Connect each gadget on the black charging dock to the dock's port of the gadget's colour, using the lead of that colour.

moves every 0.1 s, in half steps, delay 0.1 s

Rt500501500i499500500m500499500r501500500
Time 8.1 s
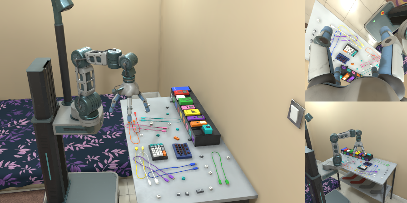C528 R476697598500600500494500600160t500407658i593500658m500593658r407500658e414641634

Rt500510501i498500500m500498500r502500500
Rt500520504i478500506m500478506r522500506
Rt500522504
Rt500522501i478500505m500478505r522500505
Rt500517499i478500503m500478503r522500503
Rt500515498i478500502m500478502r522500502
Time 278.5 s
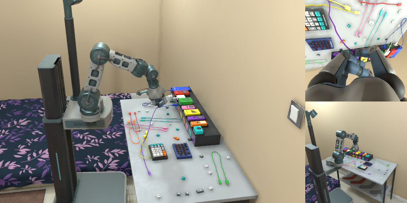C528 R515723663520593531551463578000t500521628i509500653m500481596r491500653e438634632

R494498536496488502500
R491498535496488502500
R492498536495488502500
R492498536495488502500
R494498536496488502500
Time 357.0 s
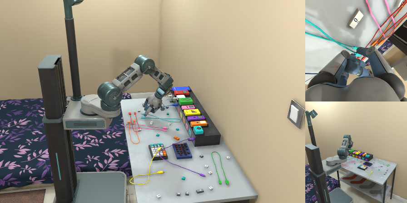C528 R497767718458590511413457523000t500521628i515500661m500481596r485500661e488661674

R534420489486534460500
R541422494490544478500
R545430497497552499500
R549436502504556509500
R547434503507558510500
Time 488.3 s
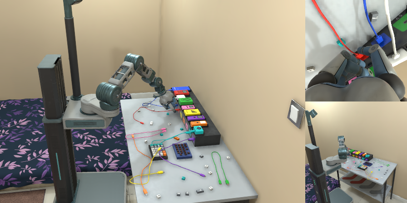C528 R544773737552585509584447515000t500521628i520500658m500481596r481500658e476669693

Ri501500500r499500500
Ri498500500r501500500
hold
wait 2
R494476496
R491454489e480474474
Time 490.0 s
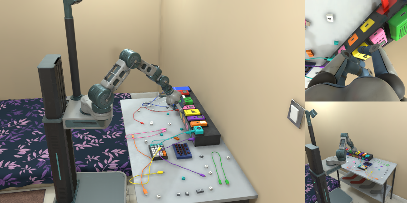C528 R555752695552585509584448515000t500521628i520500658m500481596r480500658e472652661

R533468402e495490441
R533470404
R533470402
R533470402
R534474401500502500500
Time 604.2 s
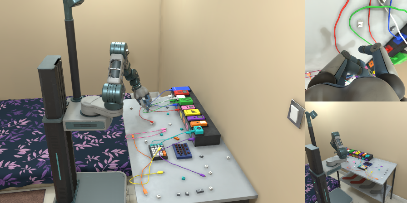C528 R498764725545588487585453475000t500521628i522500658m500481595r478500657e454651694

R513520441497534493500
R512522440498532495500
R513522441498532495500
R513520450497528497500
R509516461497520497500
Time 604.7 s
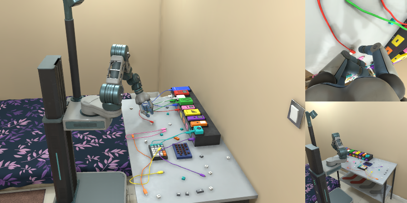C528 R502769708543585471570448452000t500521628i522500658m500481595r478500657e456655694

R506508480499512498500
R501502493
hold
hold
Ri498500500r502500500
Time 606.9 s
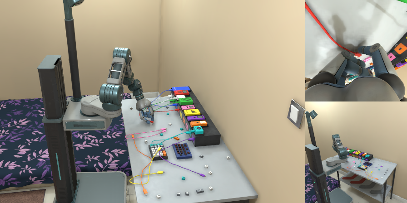C528 R502777705542585467567447449000t500521628i520500658m500481595r480500657e457660699

hold
Ri492500500r508500500
hold
Ri491500500r508500500
Ri494500500r506500500
Ri491500499r509500500
Ri490500498
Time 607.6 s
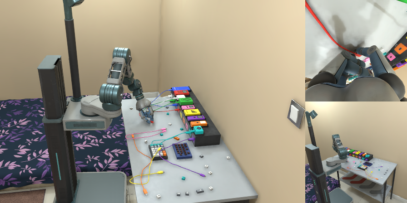C528 R502777705542585467567447449000t500521628i514500659m500481595r486500659e457660698

Ri488500496r510500498
Ri484500493r515500494
Ri483500491r515500492
Ri485500492r513500493
hold
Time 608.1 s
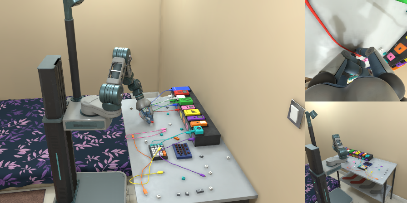C528 R502777705542585467567447449000t500521628i513500660m500481595r486500661e457660698

hold
R500484500
R499462503500498500500
R497442512500490500500
R496432520499480498500
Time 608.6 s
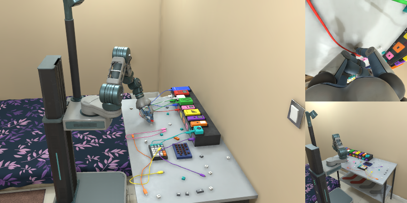C528 R502772706542585468568447450000t500521628i512500660m500481595r486500661e456655695

R493426527498474496500
R492422536498470495500
R491424548495468494500
R491428557495466494500
R490432566497464493500
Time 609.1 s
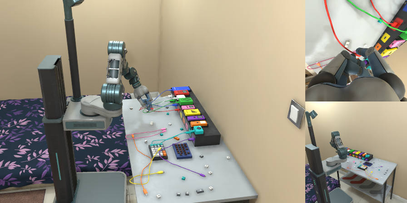C528 R500752716553582479577443470000t500521628i512500660m500481595r486500661e450645687

R491434568499464492500
R493438571498464490500
R494444575499464492500
R499456581499468494500
R507470584501472497500
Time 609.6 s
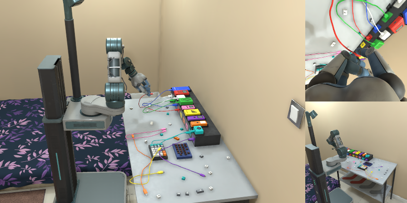C528 R498735735562578497578438497000t500521628i512500660m500481595r486500661e448641687

R516488594501476502500
R522504598500482504500e514524551
R530520590499484507500
R535532577501486506500
R538540560501492506500
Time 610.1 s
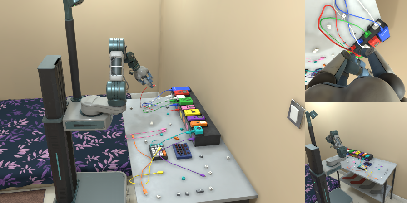C528 R504735759559580508580441512000t500521628i512500660m500481595r486500661e453647700

R537544543501496506500
R537548529501498506500
R540550521501500506500
R543550518501500506500
R547546516501500506500
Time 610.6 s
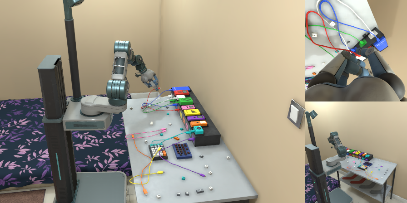C528 R514748769554584508583445515000t500521628i512500660m500481595r486500661e460655711

R555540515502498504500
R563532513501496502500
R557522509501496502500
R542512505501496502500
R523504503
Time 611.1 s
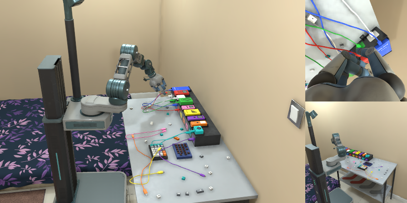C528 R528756773551585509584448516000t500521628i512500660m500481595r486500661e469661715

hold
hold
hold
hold
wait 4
R510502502497500499500
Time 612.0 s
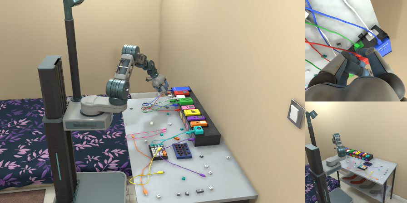C528 R530757773551585510584448517000t500521628i512500660m500481595r486500661e470661715

R519504503
R522508505497500499500
R521506504496500500500
R521504504495500498500
R520504504
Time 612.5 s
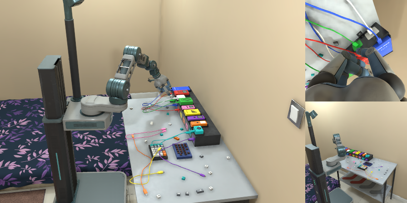C528 R535758774552585507583448519000t500521628i512500660m500481595r486500661e473664719

R512504503
hold
hold
hold
hold
R504498500
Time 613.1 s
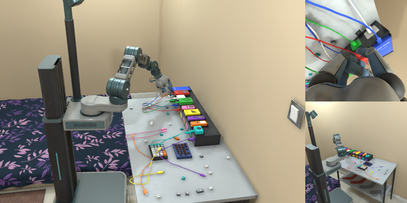C528 R537759775552585507583448519000t500521628i512500660m500481595r486500661e473665720

R507498501
R510500502
R509500500
R506500499
hold
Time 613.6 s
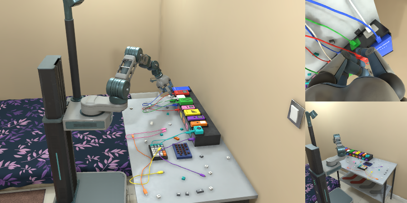C528 R538758775552585507583448519000t500521628i512500660m500481595r485500661e474665720

hold
R504502500502500495500
R504502500502500490500
hold
hold
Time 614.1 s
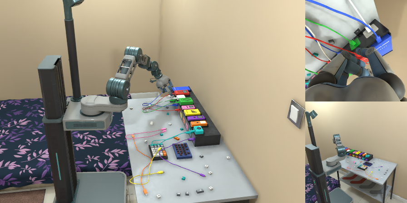C528 R538759775555583507581445519000t500521628i512500660m500481595r485500661e473666720

R509498500498502510500
R510494502496502520500
R510494502498500514500
hold
R506502499503500492500
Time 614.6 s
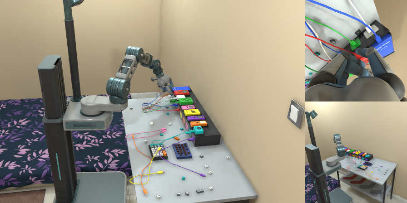C528 R539758775547588505586453520000t500521628i511500659m500481595r485500661e476665720

R506506499503500483500
R506504499502500486500
hold
hold
R504500498
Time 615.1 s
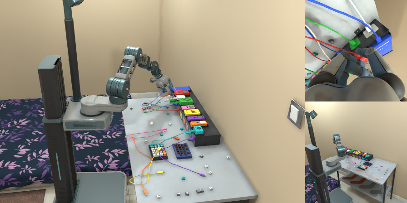C528 R539759775554584506582446520000t500521628i511500659m500481595r485500661e474666721

R499500498501502502500
hold
R502500499499500503500
R506500499
R509500500
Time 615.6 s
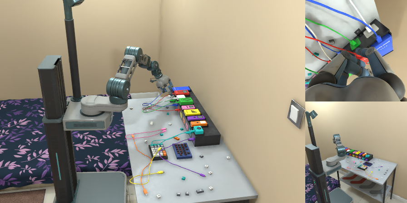C528 R539759775552585506583448519000t500521628i511500659m500481595r485500661e474665720

hold
hold
hold
R500500500
R495500498
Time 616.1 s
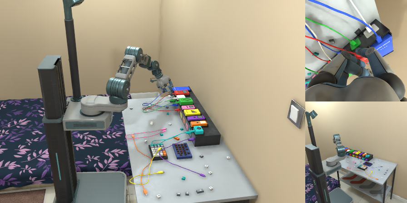C528 R539759775552585506583448519000t500521628i511500659m500481595r485500661e474665720

R495500498
hold
hold
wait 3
R497500499
hold
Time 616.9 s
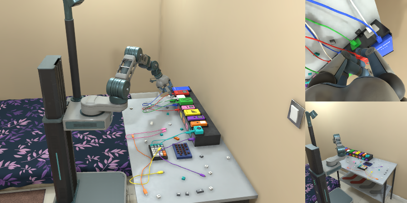C528 R538759775552585506583447519000t500521628i511500659m500481595r485500661e474665720

hold
hold
R503498501
R505498502
R507498501
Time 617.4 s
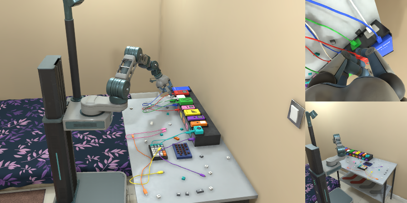C528 R538759775552585506583448519000t500521628i511500659m500481595r485500661e474665720

R507500501
hold
hold
R504500500502500495500
R504502500503500492500
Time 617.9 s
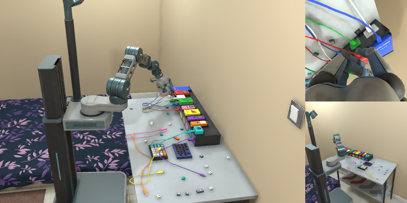C528 R539759775553585506583447519000t500521628i511500659m500481595r485500661e474665721

R504502500503500492500
R504500500501500497500
R509498500498500510500e512508492
R512494501496500520500e523506492
R511494500498500516500e522500499
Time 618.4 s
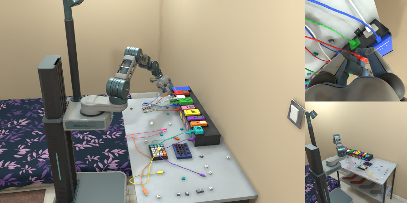C528 R539758775549587505585450520000t500521628i511500659m500481595r485500661e475666720

R507498501500500504500
R505504502502500490500
R505506502503500483500
R507504501504500485500
hold
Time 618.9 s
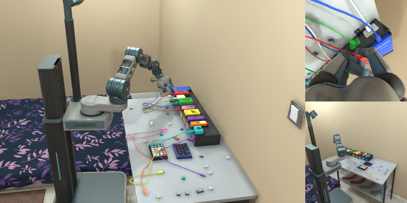C528 R539759775554584507582446519000t500521628i511500659m500481595r485500661e474666720

hold
hold
hold
R509498500500502504500
R512496501498502510500
R510498502500500509500
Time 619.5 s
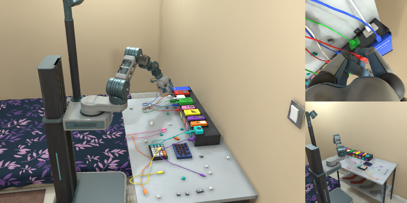C528 R539758775552585506583448519000t500521628i511500659m500481595r485500661e475666720

hold
R509500500502500495500
R509502500502500490500
hold
hold
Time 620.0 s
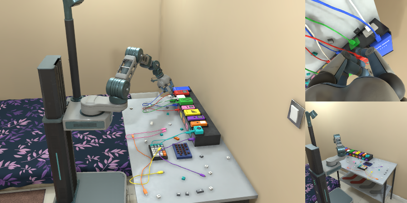C528 R540759775553585506583447519000t500521628i511500659m500481595r485500661e475666720

R509500500
R512498501501500502500
hold
hold
hold
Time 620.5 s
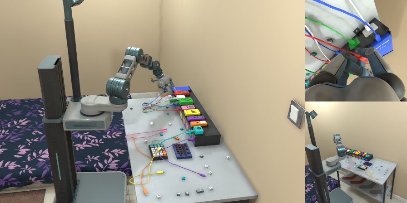C528 R540758775552585507583448519000t500521628i511500659m500481595r485500661e475666720

R512500501
hold
hold
hold
R505500498
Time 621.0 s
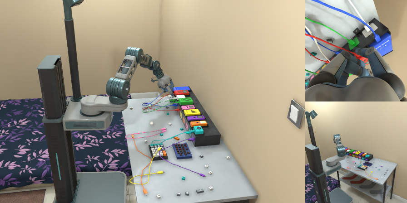C528 R540758776552585507583448519000t500521628i511500659m500481595r485500661e475666720

R501500497
R501500497
R501500497
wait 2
Ri508500501r494500500
Ri509500500r491500500
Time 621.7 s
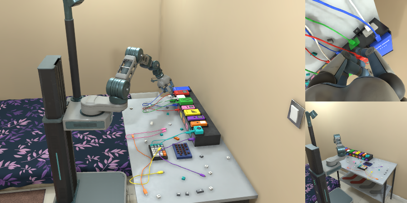C528 R540758775552585507583448519000t500521628i511500659m500481595r485500661e475666720

hold
Ri507500500r491500500
Ri502500499r497500498
Rr502500497
Rr505500497
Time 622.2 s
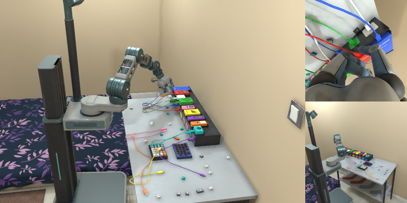C528 R540758775552585507583448519000t500521628i521500659m500481595r475500660e475666720

Ri499500499
Ri500500499
hold
hold
R495502498502502499500
R488502497504502500500
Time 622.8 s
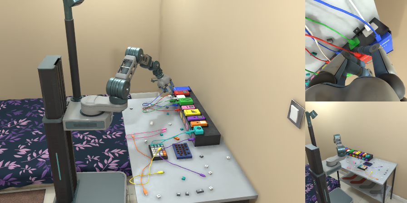C528 R540759775552585507583447519000t500521628i520500658m500481595r480500658e475666720

R487502495507502501500
R489502494
hold
hold
hold
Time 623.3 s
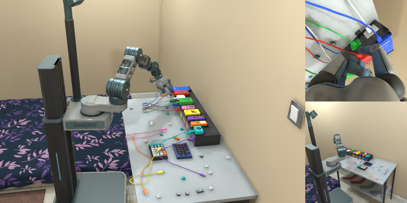C528 R538759774552585509583447516000t500521628i520500658m500481595r480500658e474665718

hold
hold
hold
R502500499
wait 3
Ri492500500r508500500
hold
Ri491500500r509500500
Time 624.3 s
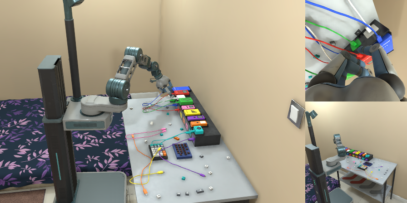C528 R538759774552585509583447516000t500521628i517500658m500481595r482500658e474665718

Ri494500500r506500500
hold
hold
Ri497500499r504500499
Ri496500498r505500497
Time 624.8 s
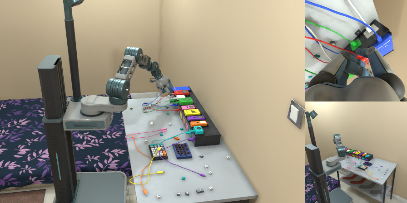C528 R538759774552585509583447516000t500521628i511500658m500481595r490500658e474665718

Ri495500498r506500497
Ri494500497r507500496
Ri493500496r508500495
Ri493500495r508500494
hold
R503500501502502499500
R506500504502504499500
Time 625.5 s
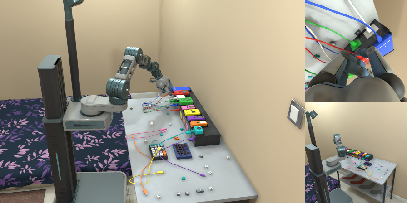C528 R538759774552585509583447515000t500521628i510500657m500481595r490500657e474665718

R508500503
R510500502
R513500501
R513500501i500500502r502500502
R513498501i498500502r506500501
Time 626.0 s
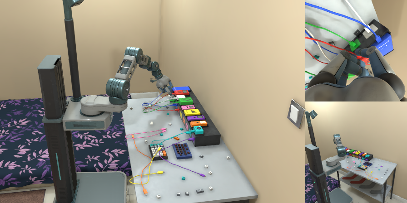C528 R538759775552585509584447515000t500521628i510500657m500481595r489500657e474666719

R513498501i496500501r509500499
R513500501r509500498
Rr509500497
Ri495500497r509500494
R518504501
